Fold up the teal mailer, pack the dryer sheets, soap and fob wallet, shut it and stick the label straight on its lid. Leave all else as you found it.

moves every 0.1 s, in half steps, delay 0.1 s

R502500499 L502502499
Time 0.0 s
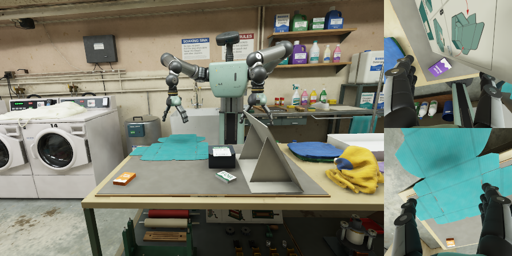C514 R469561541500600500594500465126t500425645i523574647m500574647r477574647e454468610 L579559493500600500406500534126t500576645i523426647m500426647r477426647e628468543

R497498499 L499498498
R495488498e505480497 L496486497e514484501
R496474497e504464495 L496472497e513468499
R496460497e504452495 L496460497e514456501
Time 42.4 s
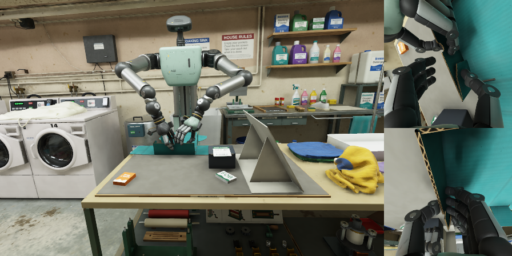C514 R468591498537593498512497599000t500487642i523502644m500502644r477501643e397486548 L484584492452582469552555565052t500536646i523467646m500467646r477467647e578504556

L520462547488542501500t500498499i500501500m500501500r500502500
L533444552484556495500t500500499i500504500m500505500r500505500
L534436544482562491500i500508500m500508500r500508500
L538438536479564489500t500501500i500510500m500510500r500505500
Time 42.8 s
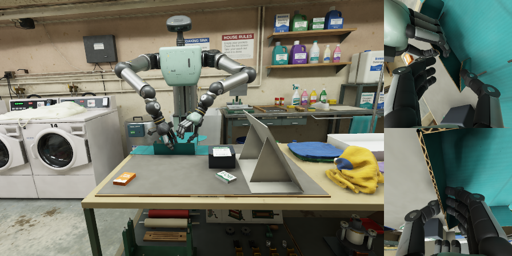C514 R468590498537593498512497599000t500487642i523502644m500502644r477501644e397485548 L487577499447581476567558546049t500534645i523468646m500468646r477469647e586498558

L540446532477564487500i500504500m500505500r500505500
L539454528477562487500i500504500m500504500r500504500
L537456528477562487500t500496500i500501500m500501500r500502500e516450497
L535458528477560485500t500486497i500505499m500505499r500505498
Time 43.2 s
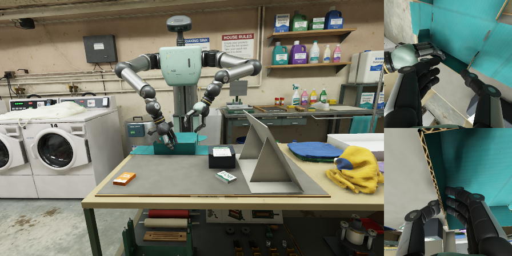C514 R468590498537593498511497599000t500487642i523502644m500502644r477501644e397485548 L496565506445583488583555500042t500535645i523476646m500476646r477476647e593487559

L535456526475560485500t500497500i500501500m500501500r500501500
L535458526475560487500t500497501
L535458526477560487500t500497501i500499501
L535458526477560485500
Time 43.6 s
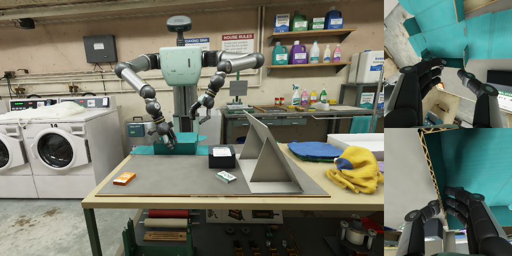C514 R468590498537593498511497599000t500487642i523502644m500502644r477501644e397486548 L504556512450587496578542453033t500529644i523479646m500478646r477478646e597478560

L533460526477558487500t500495500
L519478517488534493500t500491497i500505499m500505499r500506499
L506490508496512496500t500499500i500501500m500500501r500501500
Lt500497500i500502500m500501500r500502500
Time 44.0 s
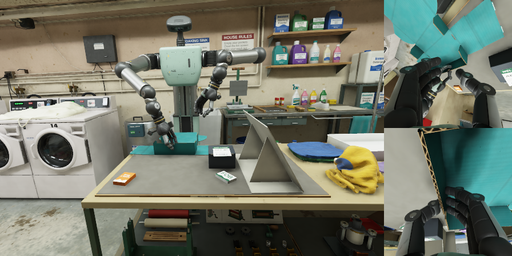C514 R468590498537593498511497599000t500487642i523502644m500502644r477501644e397486548 L511549517457590500557527422027t500524644i523478646m500479646r477478646e599471561

Lt500502501i500498500m500498500r500498500
Li500498500m500499500
Lr500498500
L498500502
L496500502
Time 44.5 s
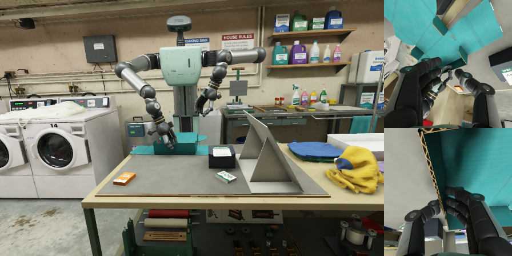C514 R468590498537593498511497599000t500487642i523502644m500502644r477501644e397486548 L511549517458591501557527422027t500523644i523478646m500478646r477478646e599471561

hold
hold
hold
R499480484482492503500
R496454462460486504500
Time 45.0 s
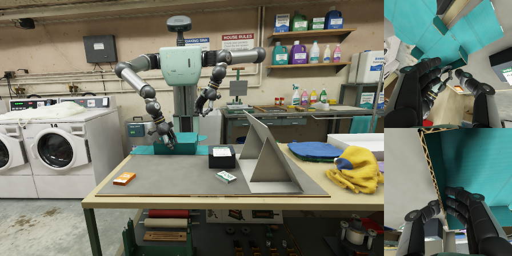C514 R468590498537593498511497599000t500487642i523502644m500502644r477501644e397486548 L510549517458591501557527422027t500523645i523478646m500478646r477478646e598471561

R490436458446486503500t500522488i500489496r500493497
R487438475444488503500
R488440493440492501500
R492446508438498501500 L492498502500504498500
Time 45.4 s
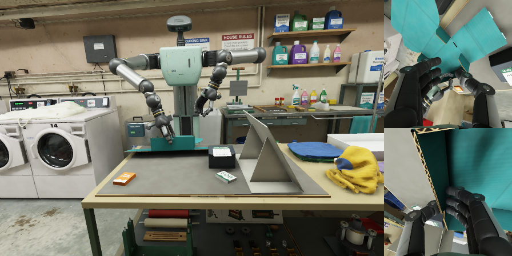C514 R467579490536588470502531595000t500487642i523504644m500502644r477501644e386479551 L510549517458591501557527422027t500523645i523478646m500478646r477478646e599471561

R497452520438502501500 L458500502499520490500e448486453
R502458532440504499500e461518526 L426500500499534484500e404476423
R500474538450504499500e473534525 L422498500499534482500
R498488542462504500500e483552525 L436498501499528486500
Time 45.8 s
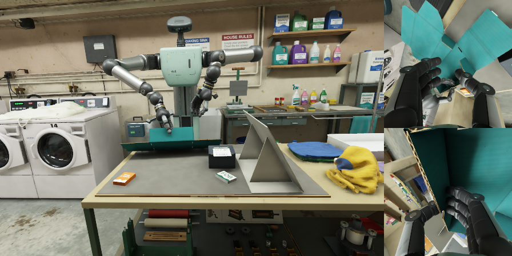C514 R467568494536567435501569572000t500486642i523503645m500502644r477501644e374480557 L503549517464593506547524415027t500523645i523478646m500478646r477478646e589468553

R504496548466502502500e493564522 L448502505499524488500
R509496550466502502500e509566516 L452500504499524488500
R509498550466502502500e525572511 L454498502499522488500e418474468
R506502548468500502500e533580512 L454498502499522490500e421466474
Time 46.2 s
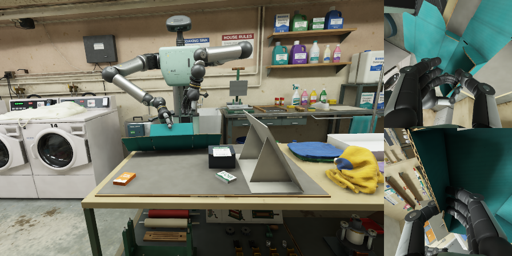C514 R467565502534549419503585552000t500486643i523503645m500502644r477501643e372491562 L490549517475596512531520407027t500523645i523478646m500478646r477478646e571464543

R505504550468500502500e537590520 L454500502499522490500e419470480
R505504552466500502500t500523487i500489495r500494498e538600534 L452500502499522488500e413470482
R507508560462500502500e537610556 L444500503499526488500e395466487
R507514568456500502500e530620583 L436500503499530486500e381470492
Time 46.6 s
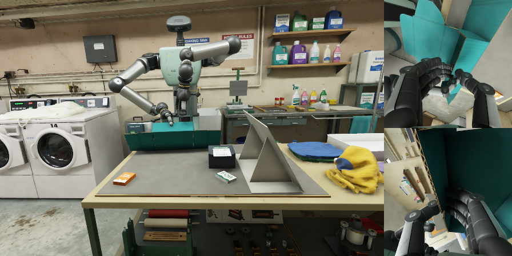C514 R467565512533530411502594533000t500486642i523503645m500502644r477501644e378509567 L480549517485598515517518403027t500523645i523478646m500478646r477478646e553457539

R505514562460500504500e519604591 L430502504497530486500e372474503
R506514540478500505500e511560560 L418506502497524490500e370484511
R505512516t500524486i500492495m500493497 L420514502500518492500e379502516
R504510502498500502500 L426518502500508496500
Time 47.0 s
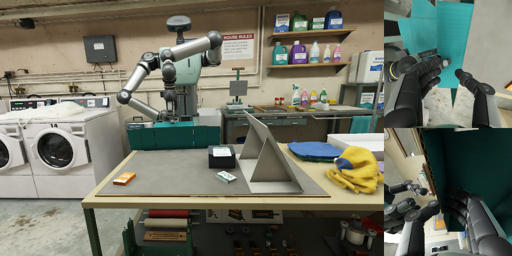C514 R467565523532508406501600509000t500486643i523502645m500501643r477500644e381528582 L465550517499599516498516401027t500523645i523478646m500478646r477478646e527452539

Rr500495497 L442518503
L470510504
L494500502
hold
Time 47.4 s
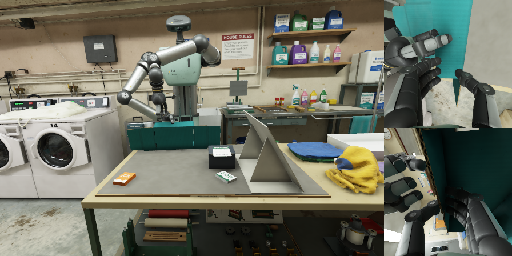C514 R467565522532507406501600508000t500486643i523502644m500501644r477500643e382528582 L452553518501599517495517402027t500523645i523478646m500478646r477478646e511455542

hold
hold
hold
Rr500496498 L504498500
L506498500
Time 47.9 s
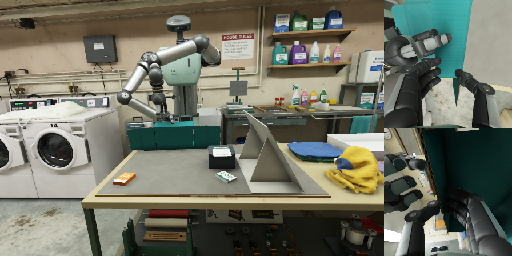C514 R467565523532507406501600508000t500486642i523502644m500501644r477500643e381528582 L452553518501599516495516401027t500523645i523478646m500478646r477478646e511455542

hold
hold
hold
R505512514492500502500e505522524 L501504510500498500500
R503514524484500501500e506538546 L501508518500494500500
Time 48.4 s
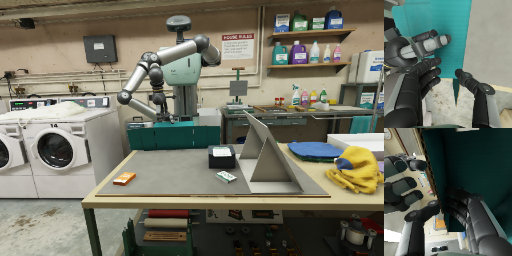C514 R467565522532507406501600508000t500486642i523502644m500501644r477500643e381528582 L453553517501599516495516401027t500523645i523478646m500478646r477478646e512455542

R502514530480500501500e507540554 L501510524500494500500
R501514528482500503500i500491495r500496499e508534548 L501512522500494500500
R501512516488500503500e508520530 L501522514
R500508506 L500530504
